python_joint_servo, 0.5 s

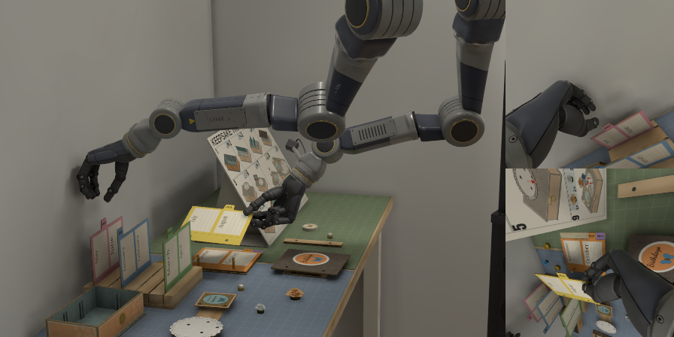R joints 36 23 -72 66 49 -37 122, 536 2 114, 45 87 -19, 12 -27 -96, 0, tips 15 39 124, 24 50 125, 7 51 125, -10 42 56, -22 41 51. L joints -25 48 66 59 -32 -33 -14, 694 297 212, 26 10 -96, -90 -32 -28, 13, tips 15 -33 125, 21 -60 125, 4 -61 125, -12 -61 122, -28 -64 110. Torso joints 782. Base. Camera -597 1442 678, 60 -77 -24, -79 -61 -2
right.servo_j([0.625, 0.402, -1.260, 1.153, 0.862, -0.637, 2.131])
right.gripper.move(0.000)
right.move_thumb(0.015, 0.039, 0.124)
right.move_index(0.024, 0.050, 0.125)
right.move_middle(0.007, 0.051, 0.125)
right.move_ring(-0.010, 0.042, 0.056)
right.move_little(-0.022, 0.041, 0.051)
left.servo_j([-0.429, 0.834, 1.152, 1.030, -0.563, -0.567, -0.240])
left.gripper.move(0.013)
left.move_thumb(0.015, -0.033, 0.125)
left.move_index(0.021, -0.060, 0.125)
left.move_middle(0.004, -0.061, 0.125)
left.move_ring(-0.012, -0.061, 0.122)
left.move_little(-0.028, -0.064, 0.110)
torso.move(0.782)
base.move(0.000, 0.000, 0.000)

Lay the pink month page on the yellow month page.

right.servo_j([0.628, 0.400, -1.261, 1.156, 0.858, -0.639, 2.131])
right.gripper.move(0.001)
right.move_thumb(0.017, 0.058, 0.116)
right.move_index(0.022, 0.041, 0.122)
right.move_middle(0.005, 0.042, 0.120)
right.move_little(-0.021, 0.041, 0.052)
left.servo_j([-0.401, 0.813, 1.166, 0.944, -0.573, -0.467, -0.212])
left.move_middle(0.004, -0.060, 0.125)
left.move_little(-0.028, -0.064, 0.109)
